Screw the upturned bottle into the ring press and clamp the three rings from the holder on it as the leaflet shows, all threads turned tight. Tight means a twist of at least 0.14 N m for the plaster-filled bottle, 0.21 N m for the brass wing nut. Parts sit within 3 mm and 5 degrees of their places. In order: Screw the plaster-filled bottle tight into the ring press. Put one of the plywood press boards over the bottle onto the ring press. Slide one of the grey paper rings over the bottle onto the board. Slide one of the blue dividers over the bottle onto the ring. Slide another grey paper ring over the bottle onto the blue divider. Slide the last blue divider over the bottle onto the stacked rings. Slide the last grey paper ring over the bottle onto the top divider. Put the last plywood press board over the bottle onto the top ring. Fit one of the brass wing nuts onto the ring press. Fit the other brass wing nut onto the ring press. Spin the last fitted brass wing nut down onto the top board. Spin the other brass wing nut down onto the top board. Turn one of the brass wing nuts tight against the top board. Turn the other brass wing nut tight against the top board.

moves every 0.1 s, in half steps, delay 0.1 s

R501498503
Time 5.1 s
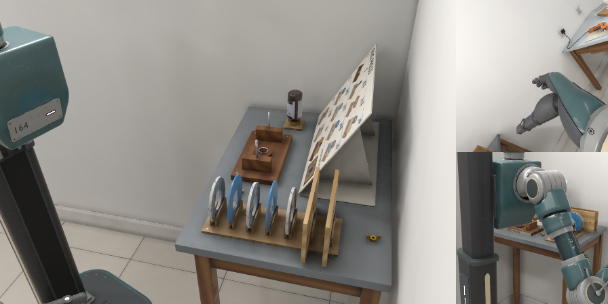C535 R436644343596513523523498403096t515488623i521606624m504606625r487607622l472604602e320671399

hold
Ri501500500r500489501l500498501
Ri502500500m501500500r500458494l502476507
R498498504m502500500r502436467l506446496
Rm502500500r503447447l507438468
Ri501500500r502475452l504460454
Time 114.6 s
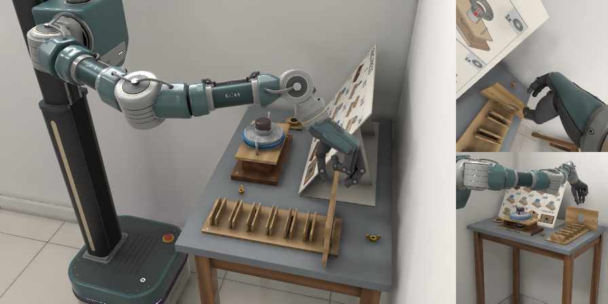C535 R549654437492597476595501470033t515523624i524571625m506571626r490540566l478539560e447611459

hold
hold
R498508499i500497500m500497500
R496520495t500503501i500495500m500494500e502502501
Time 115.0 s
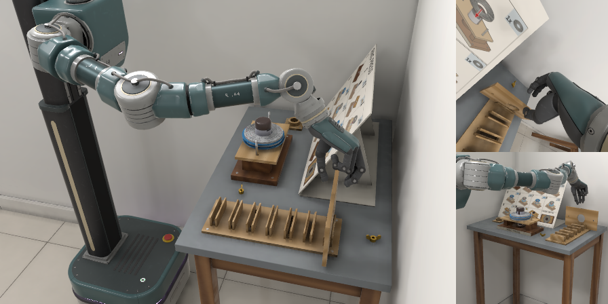C535 R549654438492597476595501470033t515523624i524571625m506571626r490540566l478539560e447611459

R493536492
R492540489t500504500i500495500m500494500
R493540492t500505500i500495500m500494500
R494528495499502497500t500506500i500495500m500494500
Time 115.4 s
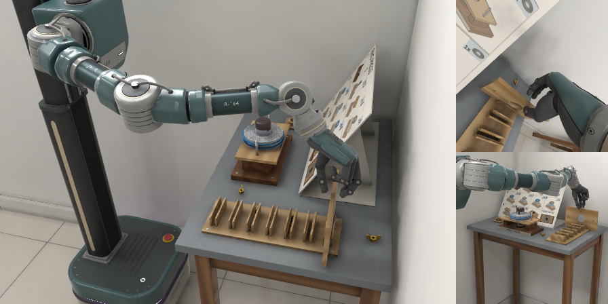C535 R549661435492597476595501470023t515526625i524565625m506564626r490540566l478539560e446613458

R496514498i500495500m500494500
Rt499505500i500495500m500494500
Rt499505500i500495500m500494500
Rt500506500i500495500m500494500
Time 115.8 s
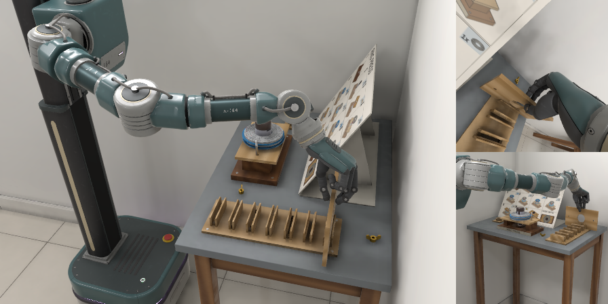C535 R548664434492597476595500469011t515532625i524559625m507557626r490540566l478539560e446615458

Rt500504500i500495500m500495500
R496498503t500501499i500494500m500499499
Rt500505498i499498499m499496498
Rt501514496i498496498m499493496r500500498l501500499
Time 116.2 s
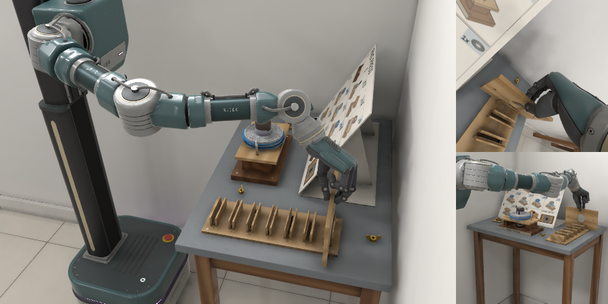C535 R548664435493597476595500469006t515533625i524554626m507554626r490540566l478539560e446615458

Rt502524492i498493496m499489495r500500497l501500497
Rt503528489i498490495m499487493
Ri498489495m499486493r500500497l501500497
Rr500500497l501500497
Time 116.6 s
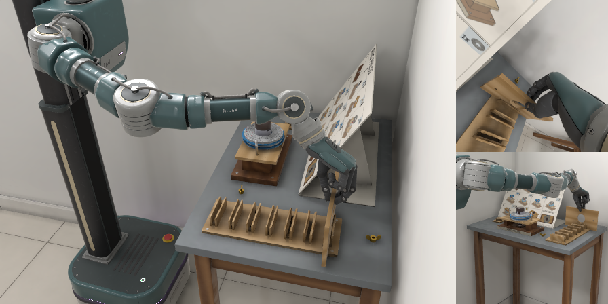C535 R548664434492597476595500469003t515536625i524554625m507554626r490540564l479539557e446615458

Rt503525490
Rm496489495l501499498
hold
hold
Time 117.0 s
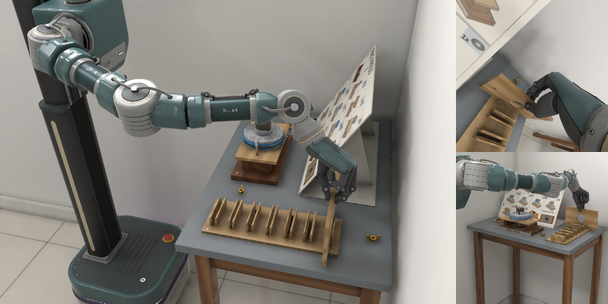C535 R548664434492597476595500469003t516536625i524554625m508554626r490540561l480539555e446615458

hold
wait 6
R498484504
R498468504499498502500
R494442511494494503500
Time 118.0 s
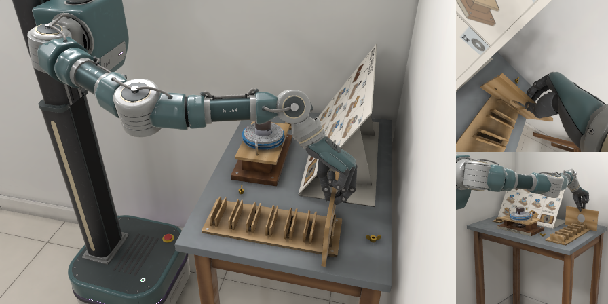C535 R548664434492597476595500469003t515536625i524554625m506554626r490540561l480538554e446615458

R490426520486488506500
R481418540472478510500
R473424560459466517500
R463440584447456524500e492468489
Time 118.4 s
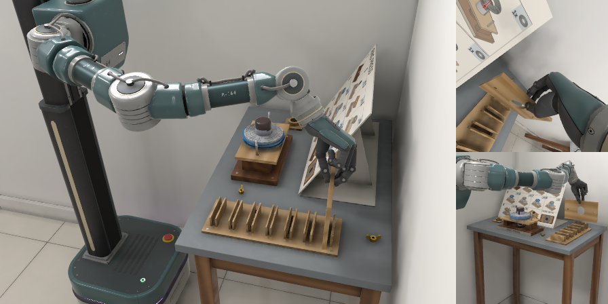C535 R547651437491594466597501477003t515536625i524554625m506554627r490540561l480538554e445610456

R456458599439450527500e495470493
R448472608436448528500e498472495
R443478606434446527500
R438484603433446528500
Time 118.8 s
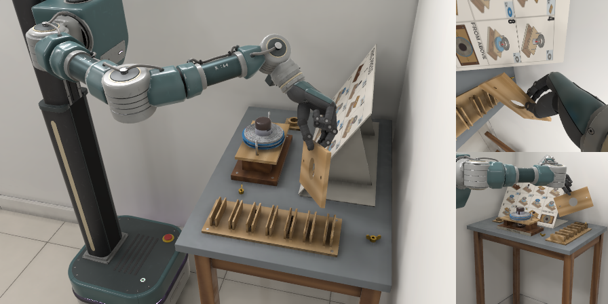C535 R539640454494571430599515506003t515536625i524554625m506554627r490540561l480538554e443603453

R435482599433446528500
R431490595433446528500
R430494587435444529500
R431506581438442529500e503470506
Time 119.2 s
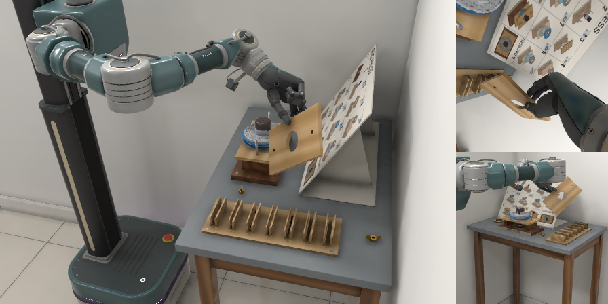C535 R528636473515534407586542529003t515536625i524554625m506554627r490540561l480538554e443599454

R433516578441440528500
R437528573442436529500
R442536569445434528500
R445536562449434530500
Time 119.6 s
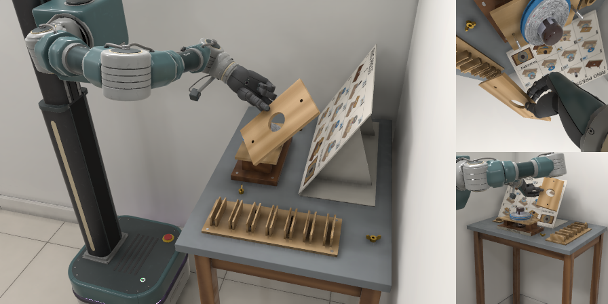C535 R516637488551502414561571537003t515536625i524554625m506554627r490540561l480538554e443593454

R447534558449434530500e493470496
R450528553449434530500e489462494
R454526550449432528500e488456498
R461524545452436527500e487458500
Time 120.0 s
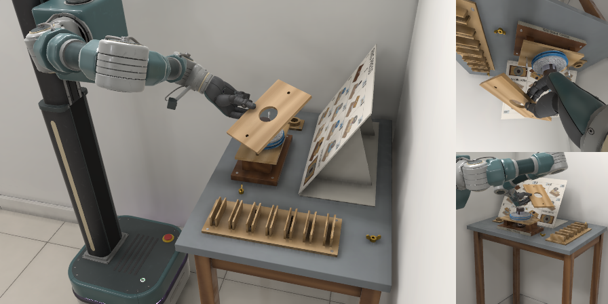C535 R507644501585490448528592528003t515536625i524554625m506554627r490540561l480538554e442588454

R471522543456442524500e489470499
R481526542467456519500e498496499
R491528538477470513500e509514505
R500532534487484507500e521522516
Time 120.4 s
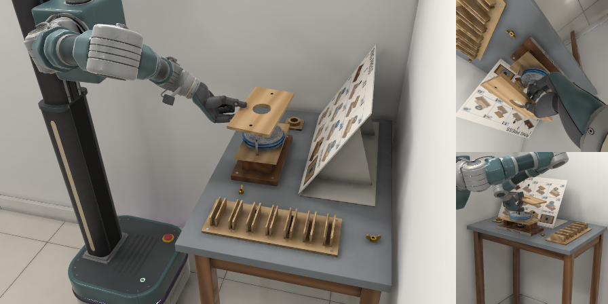C535 R501649511599497488504600506003t515536625i524554625m506554627r490540561l480538554e440583453

R505532530e527522521
R504524522e522522518
R502514514e514512512
R501506507500500500500e504508505
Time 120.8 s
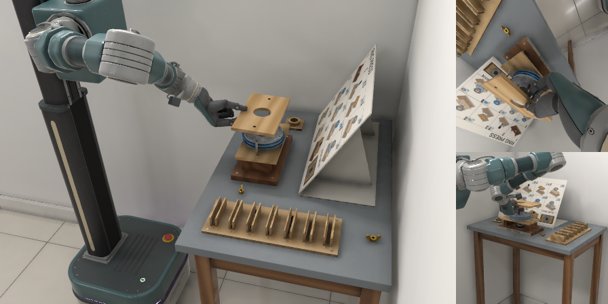C535 R502655517600499495501600500003t515536625i524554625m506554627r490540561l480538554e445587457

hold
R498500504
hold
hold
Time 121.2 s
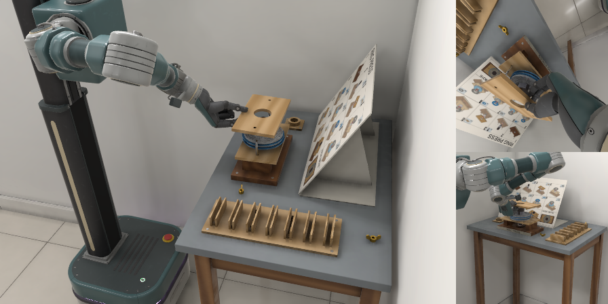C535 R502656518600500495500600500003t515536625i524554625m506554627r490540561l480538554e446588458

hold
hold
R500500500
hold
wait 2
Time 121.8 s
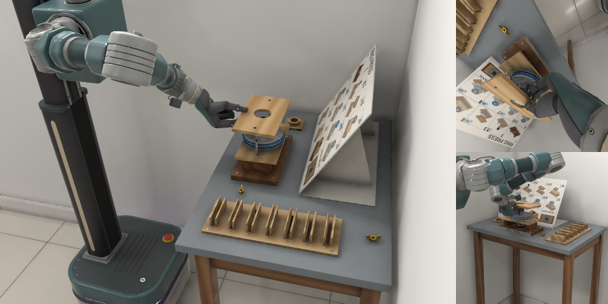C535 R502657518600500495500600500003t515536625i524554625m506554627r490540561l480538554e445588458

R498504504497498496500
R498512504496496495500e497530492
R499518502497496494500e494542486
R497522501498496495500e493542487
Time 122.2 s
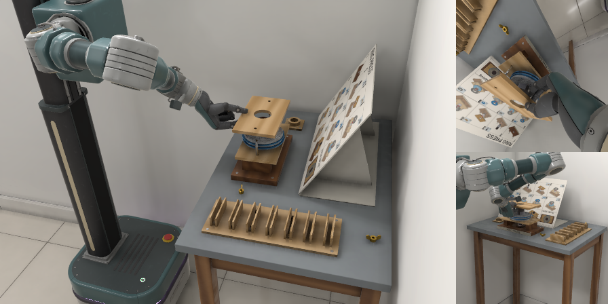C535 R502658518600498497502600499003t515536625i524554625m506554627r490540561l480538554e446590457

R497522501e498526495
R498520504e502520501
R501516503499500502500e502510501
R499514502500500504500e499504497
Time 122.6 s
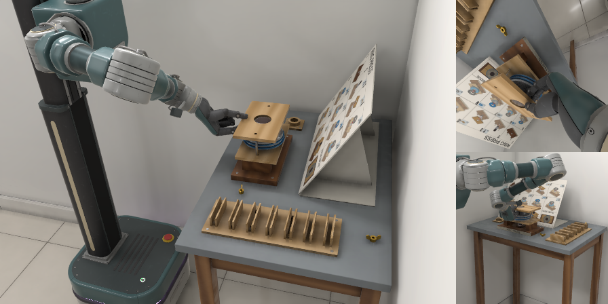C535 R502662518600496498504600498003t515536625i524554625m506554627r490540561l480538554e445596456

R499506502502500510500e496494498
R498500504504500513500
R499496502504500513500
R499494502503500511500
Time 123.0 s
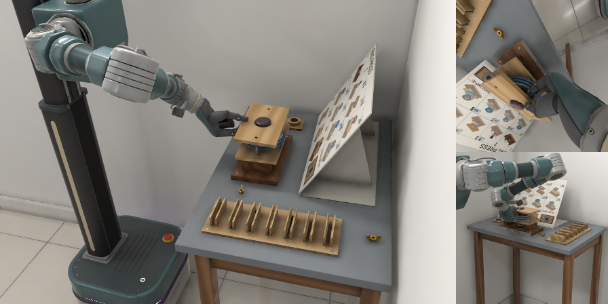C535 R502664518600503498497600500003t515536625i524554625m506554626r490540561l480538554e445596456

hold
R498498504
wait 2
Rt501513496i499494498m500494498l499500500
Rt500501500i500499500m500499500l500500499
